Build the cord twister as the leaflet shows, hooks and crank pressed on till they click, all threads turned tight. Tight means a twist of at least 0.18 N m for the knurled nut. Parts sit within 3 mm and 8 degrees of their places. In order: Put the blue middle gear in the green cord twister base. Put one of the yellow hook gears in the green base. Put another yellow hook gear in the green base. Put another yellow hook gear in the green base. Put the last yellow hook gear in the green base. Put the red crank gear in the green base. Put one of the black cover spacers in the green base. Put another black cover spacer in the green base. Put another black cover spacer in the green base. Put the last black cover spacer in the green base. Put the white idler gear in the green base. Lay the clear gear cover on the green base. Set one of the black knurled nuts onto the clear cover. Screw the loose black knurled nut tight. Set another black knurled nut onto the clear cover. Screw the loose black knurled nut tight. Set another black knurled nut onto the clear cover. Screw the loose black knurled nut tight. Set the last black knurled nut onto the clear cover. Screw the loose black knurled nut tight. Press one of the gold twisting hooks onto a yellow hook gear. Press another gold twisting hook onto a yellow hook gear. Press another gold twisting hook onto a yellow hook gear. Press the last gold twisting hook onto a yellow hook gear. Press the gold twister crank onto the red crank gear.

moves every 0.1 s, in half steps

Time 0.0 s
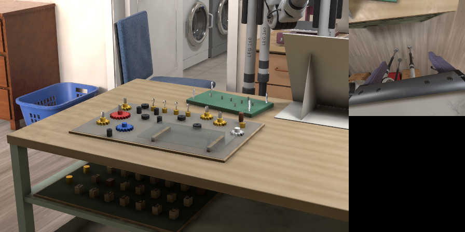C518 R550567803501600500407501536110e621540760

hold
B501499500
B503495500
B505491500
B508485500
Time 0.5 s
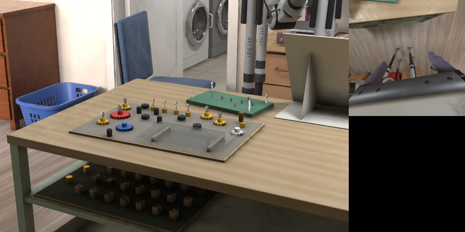C518 R548567803500600500407500536110e620540759

B511480500
B514475500
B516472500
B518468500
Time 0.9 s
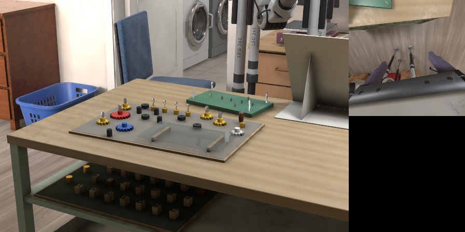C518 R537567802500600500407501536110e609540758

B520464500
B522461499
B524458499
B525456500
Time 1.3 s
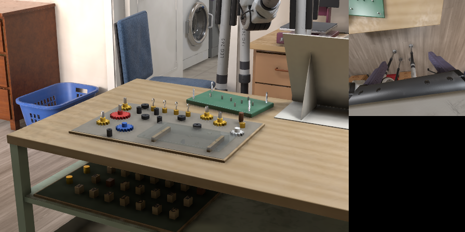C518 R520567799500600500407501536110e592540755

B526454500
B527454500
B527453499
B527453500
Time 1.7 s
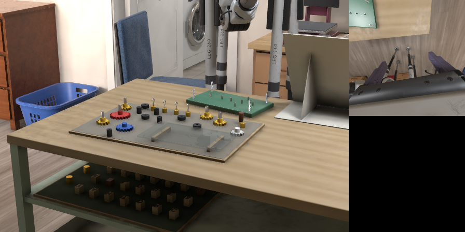C518 R502567796501600500407501536110e571540752

B527453500
B526454500
B525455500
B524457500
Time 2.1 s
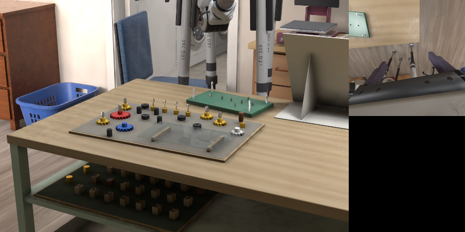C518 R480567793501600500407501536110e550540749

B523460500
B521463499
B519467499
B517471500
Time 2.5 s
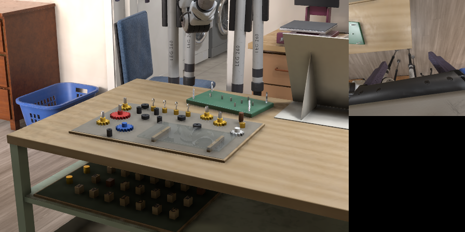C518 R460567790501600500407501536110e532540746

B514475500
B512479500
B509484500
B507489500
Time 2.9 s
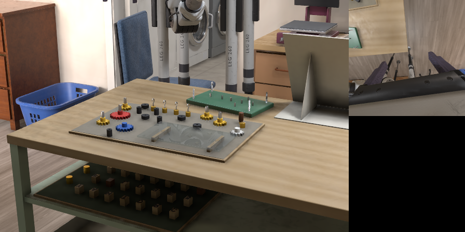C518 R450567789501600500407501536110e522540744

B503494500
hold
hold
hold
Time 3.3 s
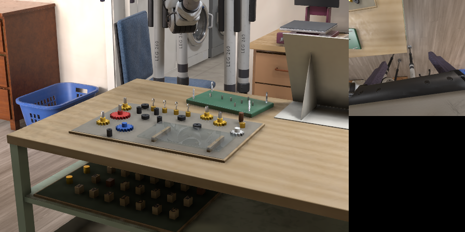C518 R449567788501600500407501536110e521540744

hold
hold
hold
hold
R501506487500498500500
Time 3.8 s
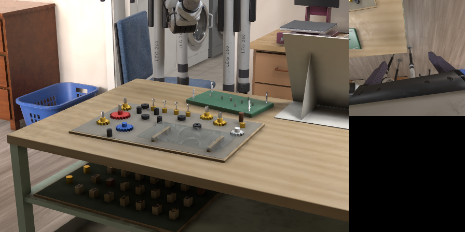C518 R449567788500600500407501536110e521540744

R502514472500494500500
R505526447500488500500
R509538425500484500500
R511550401500480500500
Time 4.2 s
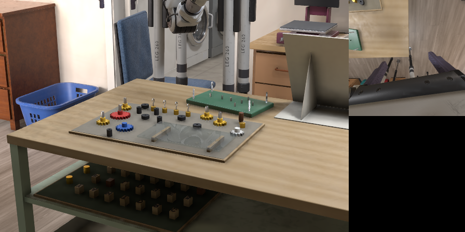C518 R450573777500600500404500528110e525546742

R513558387500476500500
R514560379498472499500e554546494
R513560378498470499460e560514513
R513560378498470499460e552506516
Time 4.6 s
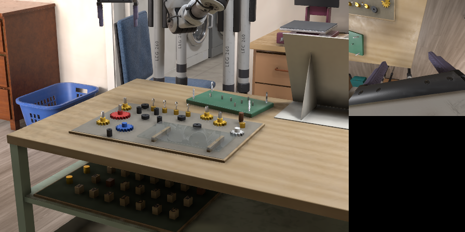C518 R452584753501600500400501510110e536554741

R513560376497468501460e539518507
R513562376499468502500e524534496
R513562376500468500460e514532493
R513560378498468499460
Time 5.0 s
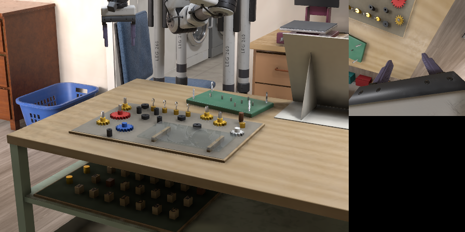C518 R455596729501600501401501488070e541559741

R512560380498466499460
R513560378497466501465
R513562378497468501500
R513562378497468501500
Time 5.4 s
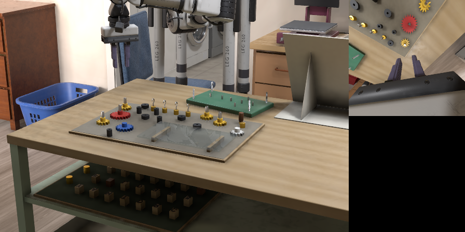C518 R458609705500600501406501466028e540565739

R513560378498468499500
R513560378498470499500
R513560378498472499500
R512562380497472501500
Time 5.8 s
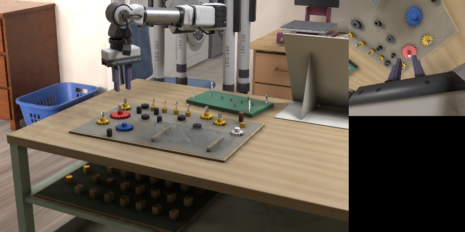C518 R460619684501600501414501450028e533572735

R511560382497474501500
R510554392498478499500
R507546409498482499500
R505534436
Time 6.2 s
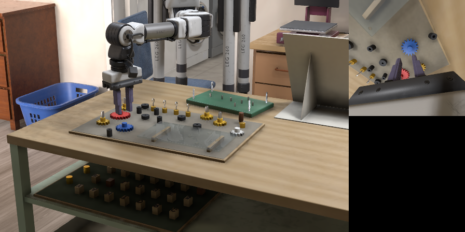C518 R463631661501600502423501436028e519578731

R502522459
R501510478
hold
hold
hold
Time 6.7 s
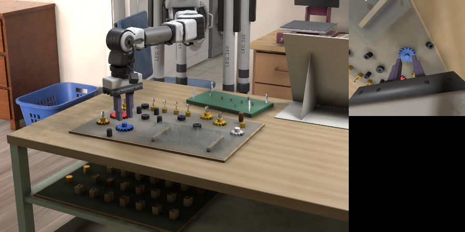C518 R463633657500600500423501436028e514580730

hold
R498504499
R498512499
R500522500497500501500
R500528500
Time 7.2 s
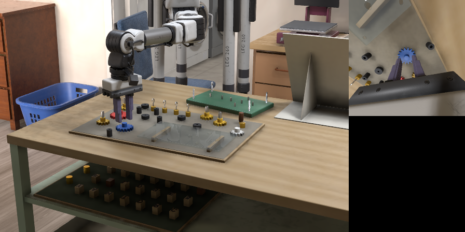C518 R463635657500600500424500436028e515581730

R500526500
R498518499500500500472
R500510500
hold
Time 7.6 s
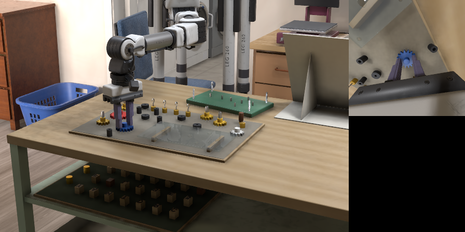C518 R463639657500600499424499435028e516583730

hold
hold
hold
R500498500
R500486500
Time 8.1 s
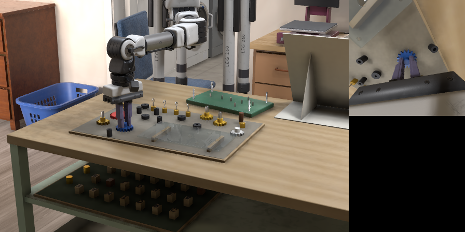C518 R463639657500600499424499435014e516583730

R502470501
R512444508500498500500
R529428518500496500500
R561430535501494503500
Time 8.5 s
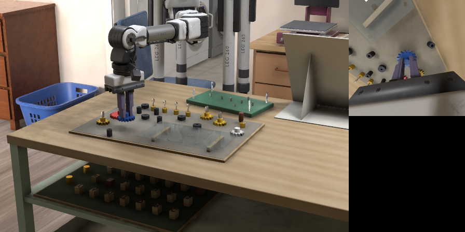C518 R465630658500600499424499434014e519578731

R593450552502494501500
R614476562502494501500
R618492568502494501500
R620500569502492501500
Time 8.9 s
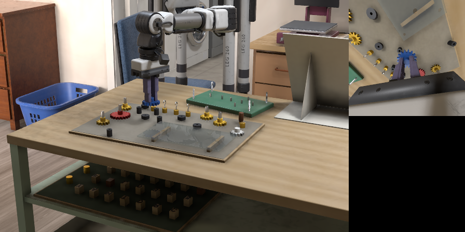C518 R486623670499600499427499432014e544574739

R620500569503492499500
R620500569503492499500
R617500570502492501500
R620502569502492501500
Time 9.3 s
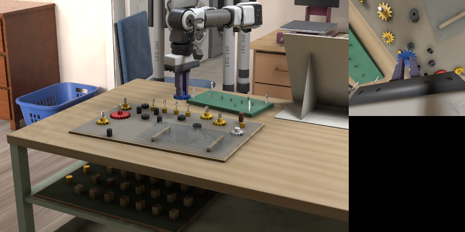C518 R509623684500600499431499428014e567573753

R620502569502492501500
R620502569500494500500
R620500569500494500500e573512598
R620502569503494499500
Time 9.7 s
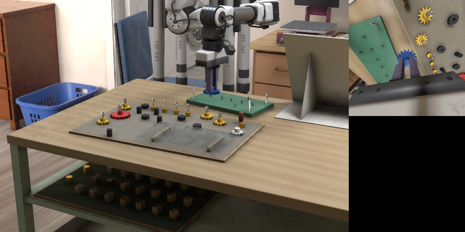C518 R533623697499600499434499425014e584574772

R616506567503494499500
R602518561500494500500
R584530548500494500500
R551536528
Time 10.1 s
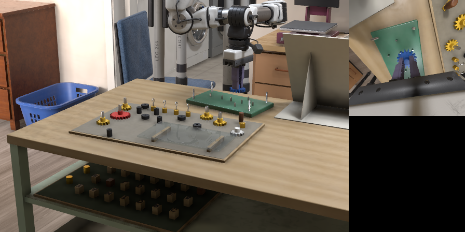C518 R553626709499600499438499422014e593578791

R521532512
R504522502
R500508500
hold
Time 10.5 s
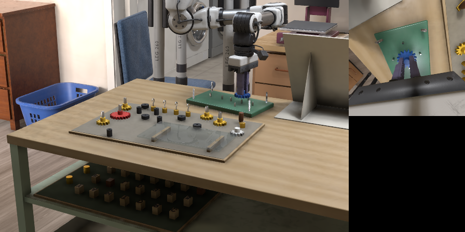C518 R556631711500600499438499422014e594580793

hold
hold
R499504502
R498510504
R498514504
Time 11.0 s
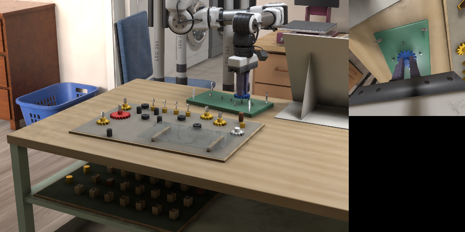C518 R556632711500600499438499421014e594580793

R499512502
R499514502
R499516502
R500520500
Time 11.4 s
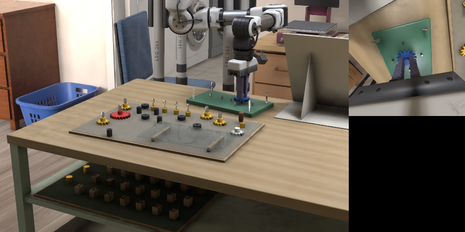C518 R556635712500600499438499421014e594581793

R500522500
hold
R500506500499502497500
hold
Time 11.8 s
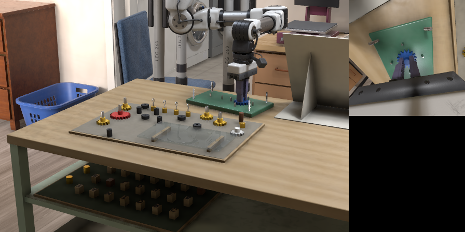C518 R555637712500600499438499422014e594583793

hold
R500502500500500500514
hold
hold
hold
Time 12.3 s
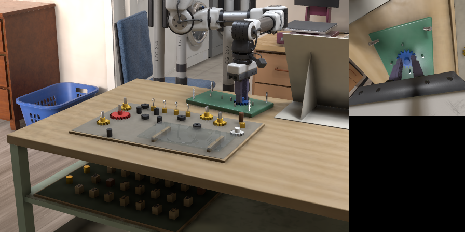C518 R555637712501600499437500422028e594583793

hold
hold
R500498500
R500488500
R497476496500498500500
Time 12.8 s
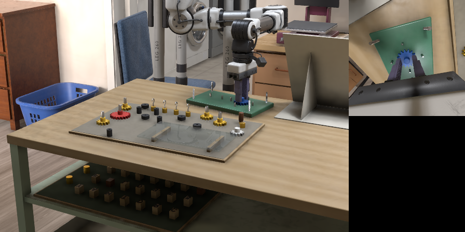C518 R555637712501600499437500422028e594582793

R484458482500496500500
R466450464499496502500
R440458439500494500500
R422476422502492501500
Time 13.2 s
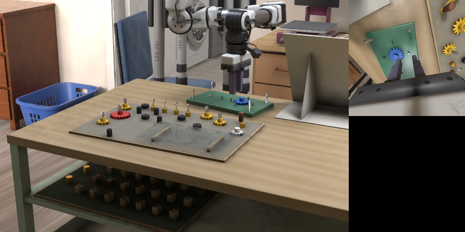C518 R547628703501600499441500420028e591578785

R408490409500490500500
R410498409500490500500
R419502418500492500500
R433506431500494500500
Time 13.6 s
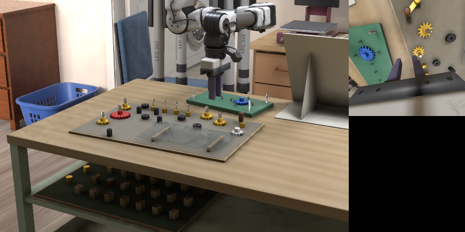C518 R532627688500600500445500416028e578576764

R452508451497496501500
R471508471
R488506488
hold
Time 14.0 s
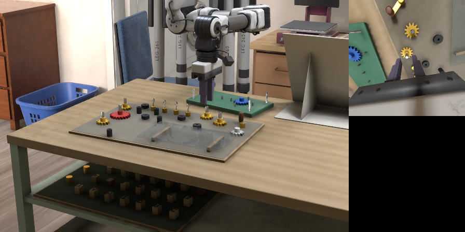C518 R525628681500600499446499416028e572577757

hold
hold
R502510501
R503522499
R503540499
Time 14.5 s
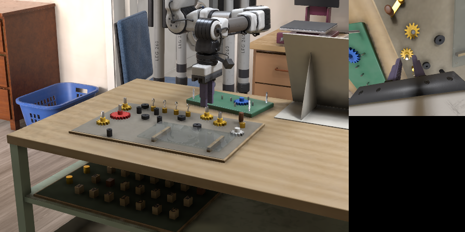C518 R525631681500600499447499416028e573578758

R501548498
R500546500
R499532502501500498472
R500516500
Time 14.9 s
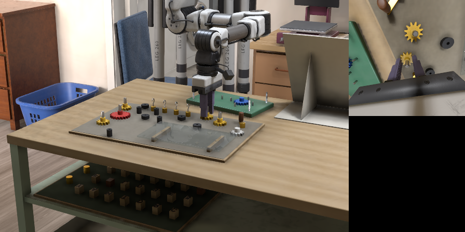C518 R525639681500600500447500415027e573582757

R498506499
hold
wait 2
R500498500
R500488500
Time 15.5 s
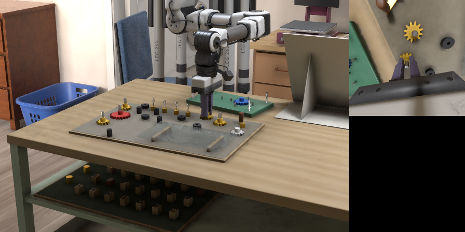C518 R525639680500600500447500415015e573582757

R505474504
R521460521500504500500
R543454540499508502500
R569466565499510502500
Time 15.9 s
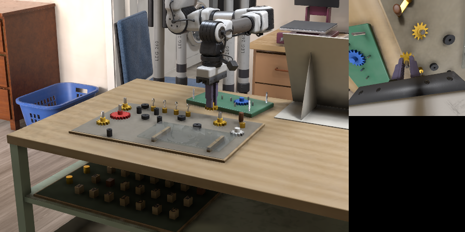C518 R529633684500600499444499417015e576578761

R586482580500512500500e565498588
R586496580503510499500e559508587
R574504570502510501500e546510577
R550508550
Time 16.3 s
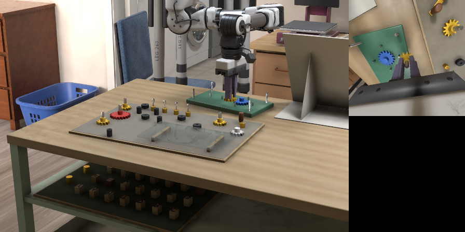C518 R546631701500600499438499422015e588579779

R532510530
R514506513
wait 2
R500500500
hold
R500502500
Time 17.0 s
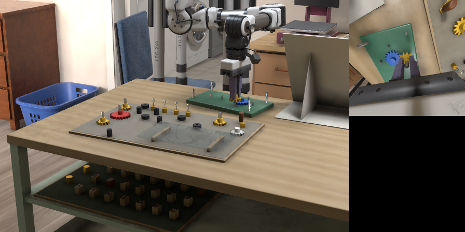C518 R549632703500600499438499422015e591580784

R501508498
R503512499501498498500
R500516500
R500518500
